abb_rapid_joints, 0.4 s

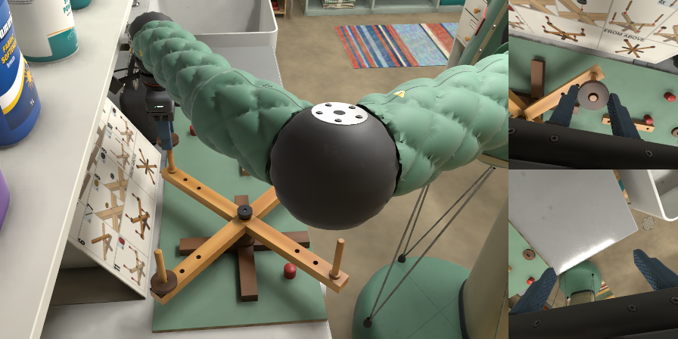R joints 110 59 -106 109 -80 88 -131, 733 -333 270, 0 0 -100, 0 -100 0, 110. L joints 106 56 -110 109 96 -80 69, 746 311 188, 0 1 -100, 31 -95 -1, 43. Torso joints 703. Camera 399 1017 769, 17 -73 -66, -97 -24 1
T_ROB_R: MoveAbsJ [109.7,58.7,-105.8,109.4,-80.5,87.6,-130.8], vmax, fine, tool0;
T_ROB_R: g_MoveTo 110.0;
T_ROB_L: MoveAbsJ [105.8,55.7,-110.2,108.7,95.5,-80.4,69.0], vmax, fine, tool0;
T_ROB_L: g_MoveTo 42.9;
Set_torso [703.2];

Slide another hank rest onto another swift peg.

T_ROB_R: MoveAbsJ [109.6,58.7,-105.8,109.4,-80.5,87.5,-130.8], vmax, fine, tool0;
T_ROB_L: MoveAbsJ [105.5,55.7,-110.5,108.7,95.1,-79.9,69.1], vmax, fine, tool0;
T_ROB_L: g_MoveTo 37.6;
Set_torso [704.3];
